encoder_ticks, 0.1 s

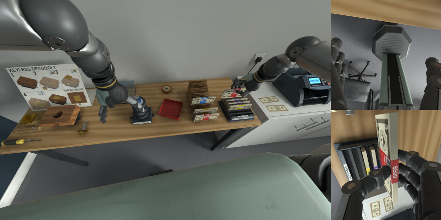R joints 100 85 -97 103 -74 -7 111, 513 -527 201, 33 -4 -94, 94 -6 34, 5, tips 0 0 141, 23 23 149, 0 23 149, -23 23 150. L joints 124 32 -100 127 -79 28 -84, 396 107 313, 0 0 -100, 0 -100 0, 126, tips 0 76 145, 23 -74 147, 0 -74 147, -23 -74 147. Torso joints 762. Base. Camera 126 -15 678, 57 -10 -82, -18 -98 0
3187,3013,940,3220,1201,1969,3311,5,0,0,141,23,23,149,0,23,149,-23,23,150,3463,2408,912,3495,1151,2370,1091,126,0,76,145,23,-74,147,0,-74,147,-23,-74,147,762,0,0,2048

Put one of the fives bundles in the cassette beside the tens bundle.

3179,3092,951,3221,1203,1977,3232,0,0,6,138,23,18,148,0,17,147,-23,19,149,3463,2407,912,3494,1151,2369,1090,126,0,76,145,23,-74,147,0,-74,147,-23,-74,147,762,0,0,2048
